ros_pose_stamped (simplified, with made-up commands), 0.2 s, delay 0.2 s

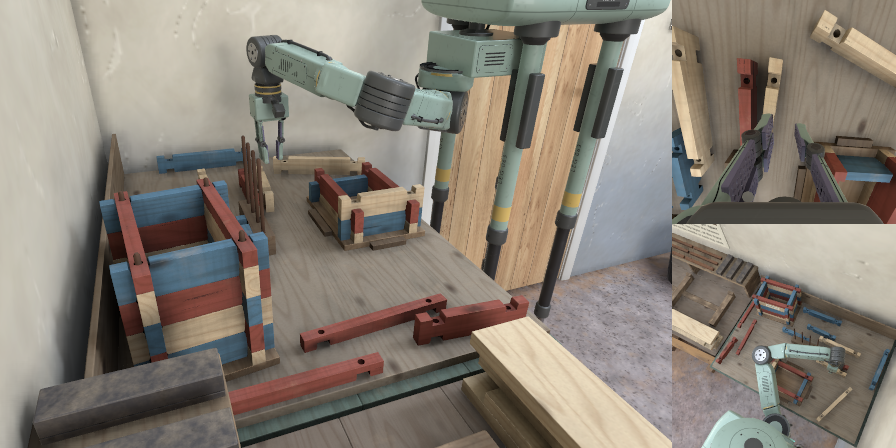R 643 -112 931, 0 0 -100, -100 -8 0, 27. Base. Camera 905 1018 1340, -32 -82 -47, -93 36 1
pose: {position: {x: 0.6431, y: -0.1115, z: 0.9306}, orientation: {x: 0.734, y: -0.679, z: 0.000, w: 0.002}}
gripper: {position: 0.0275}
base: {forward: 0.0000, left: 0.0000, turn_left: 0.000}

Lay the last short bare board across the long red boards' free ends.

pose: {position: {x: 0.6646, y: -0.1513, z: 0.9086}, orientation: {x: 0.678, y: -0.735, z: 0.004, w: -0.001}}
base: {forward: 0.0001, left: 0.0000, turn_left: 0.000}
